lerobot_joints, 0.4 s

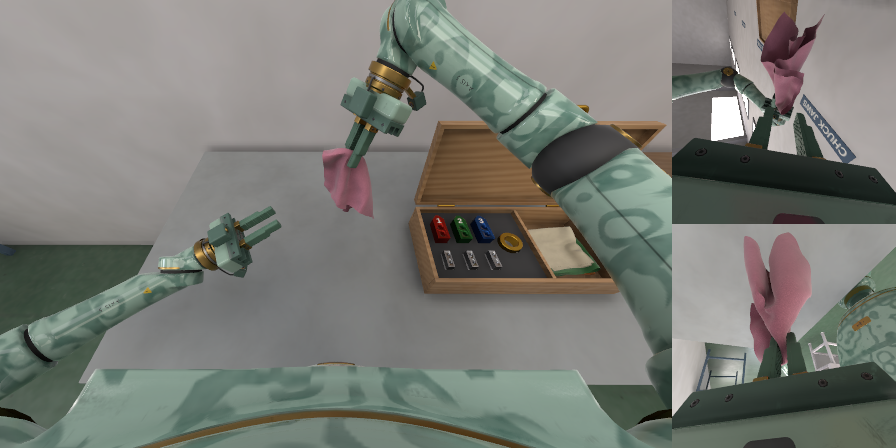R joints 84 18 -63 77 146 -125 157, 475 -27 315, -30 39 -87, -79 -61 0, 9. L joints 12 55 -43 111 -3 41 -154, 402 135 219, 43 -86 26, 90 45 0, 29. Torso joints 385. Base. Head 0 54. Camera 123 0 592, 58 0 -81, 0 -100 0
{"right_j1.pos": 84.5, "right_j2.pos": 17.7, "right_j3.pos": -62.8, "right_j4.pos": 76.8, "right_j5.pos": 146.3, "right_j6.pos": -124.7, "right_j7.pos": 157.5, "right_grip.pos": 9, "left_j1.pos": 11.8, "left_j2.pos": 54.9, "left_j3.pos": -43.2, "left_j4.pos": 110.8, "left_j5.pos": -3.1, "left_j6.pos": 41.2, "left_j7.pos": -153.7, "left_grip.pos": 26, "t1.pos": 384.9, "forward.pos": 0.0, "left.pos": 0.0, "turn_left.pos": 0.0, "pan.pos": 0.1, "tilt.pos": 54.4}

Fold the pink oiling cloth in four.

{"right_j1.pos": 84.5, "right_j2.pos": 17.7, "right_j3.pos": -62.8, "right_j4.pos": 76.8, "right_j5.pos": 146.4, "right_j6.pos": -124.7, "right_j7.pos": 157.5, "right_grip.pos": 5, "left_j1.pos": 11.8, "left_j2.pos": 54.9, "left_j3.pos": -43.2, "left_j4.pos": 110.8, "left_j5.pos": -3.1, "left_j6.pos": 41.2, "left_j7.pos": -153.7, "left_grip.pos": 26, "t1.pos": 384.9, "forward.pos": 0.0, "left.pos": 0.0, "turn_left.pos": 0.0, "pan.pos": 0.0, "tilt.pos": 54.4}
